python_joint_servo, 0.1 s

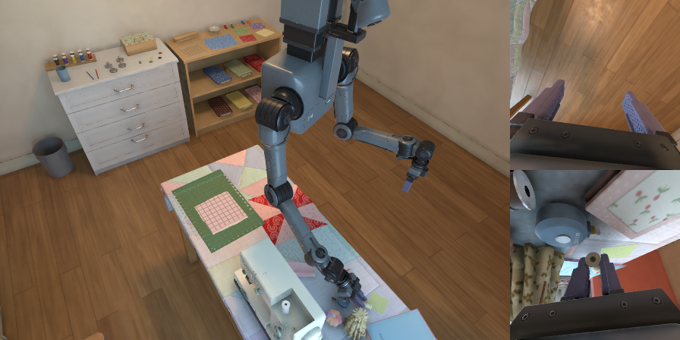R joints 5 4 16 62 -23 -24 -9, 557 -308 39, 69 15 -71, -21 98 0, 21. L joints 8 1 5 93 -1 -101 -4, 477 285 184, 0 0 -100, 0 100 0, 94. Torso joints 682. Base. Camera 589 -1037 1395, -44 55 -71, 78 63 0
right.servo_j([0.096, 0.062, 0.271, 1.074, -0.395, -0.423, -0.164])
right.gripper.move(0.021)
left.servo_j([0.140, 0.010, 0.092, 1.623, -0.015, -1.764, -0.078])
left.gripper.move(0.094)
torso.move(0.682)
base.move(0.000, 0.000, 0.000)

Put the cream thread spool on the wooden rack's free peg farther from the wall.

right.servo_j([0.058, 0.062, 0.248, 1.227, -0.393, -0.529, -0.150])
right.gripper.move(0.012)
